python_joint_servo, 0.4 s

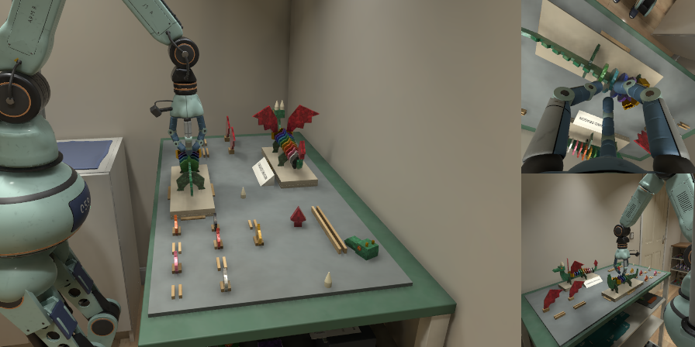R joints -7 13 125 -2 37 -86, 376 44 137, 0 -1 -100, -8 100 -1, 20, tips 0 -18 147, 15 9 147, -16 9 147. Torso joints 310. Base. Camera 449 -1037 514, 11 91 -39, 99 -11 1
arm.servo_j([-0.125, 0.233, 2.177, -0.038, 0.648, -1.493])
arm.gripper.move(0.020)
arm.move_thumb(0.000, -0.018, 0.147)
arm.move_index(0.015, 0.009, 0.147)
arm.move_middle(-0.016, 0.009, 0.147)
torso.move(0.310)
base.move(0.000, 0.000, 0.000)

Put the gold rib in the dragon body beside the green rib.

arm.servo_j([-0.025, 0.242, 2.105, -0.010, 0.714, -1.435])
arm.gripper.move(0.027)
arm.move_thumb(0.000, -0.022, 0.147)
arm.move_index(0.018, 0.011, 0.147)
arm.move_middle(-0.019, 0.010, 0.147)
